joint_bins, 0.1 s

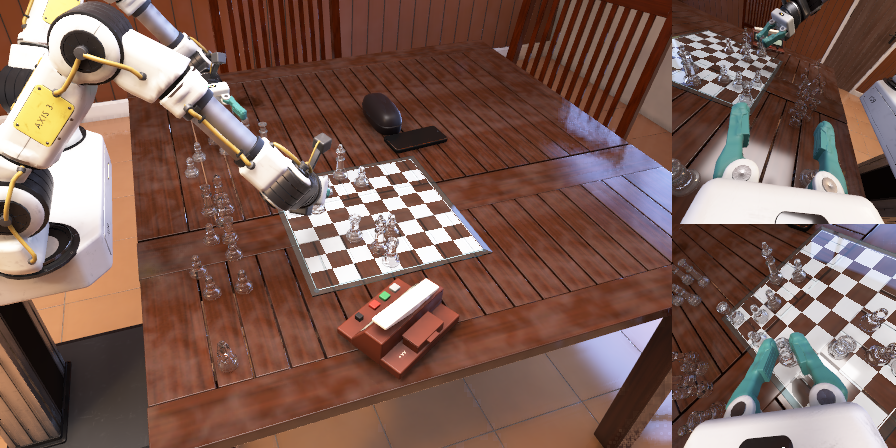R joints 0 32 -15 108 -98 -56 -128, 535 -145 857, 44 65 -62, 83 -56 0, 13. L joints 58 39 35 118 -127 -71 -141, 411 151 881, 14 -96 -24, -99 -16 5, 72. Torso joints 530. Camera 318 -922 1449, 24 73 -64, 95 -31 0

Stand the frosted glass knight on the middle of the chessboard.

127 129 128 126 130 131 131 0 128 128 128 128 128 128 128 255 128
